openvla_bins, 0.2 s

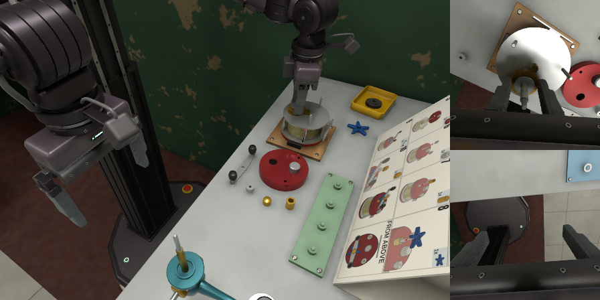R -163 51 400, 3 71 70, -51 61 -60, 110. L 176 -111 673, 2 71 70, -10 70 -71, 39. Base. Camera 489, -3 -71 -70

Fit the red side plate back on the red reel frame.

128 128 128 128 128 128 255 128 123 124 128 128 128 90 128 128 128
